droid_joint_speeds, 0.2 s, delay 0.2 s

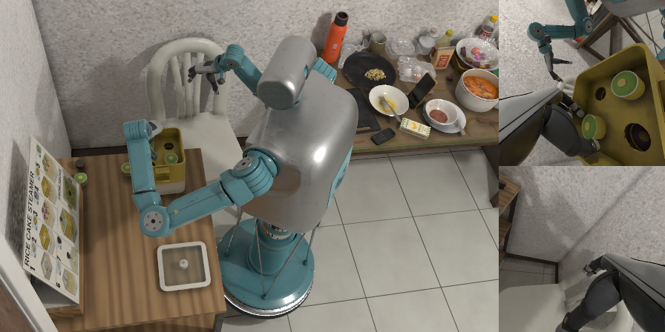R joints 29 13 -13 126 9 -108 19, 480 -201 132, 0 0 -100, 100 0 0, 96, tips 15 -12 123, 21 106 124, 4 106 125. L joints 58 46 -43 110 82 -76 -48, 487 162 169, 30 0 -95, 4 100 2, 34, tips 15 -13 125, 15 -79 126, 6 -44 65. Torso joints 292. Base. Camera -186 1049 1624, 18 -55 -81, -88 -46 12

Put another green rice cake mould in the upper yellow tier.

[0.00, 0.00, 0.00, 0.00, 0.00, 0.00, 0.00, 0.00, 0.000, 0.000, 0.000, 0.000, 0.000, 0.000, 0.000, 0.000, 0.000, 0.40, -0.08, 0.06, -0.59, 0.32, -0.46, 0.28, 0.57, 0.000, 0.000, 0.000, 0.000, 0.000, 0.000, 0.000, 0.000, 0.008, 0.000, 0.000, 0.000, 0.00]
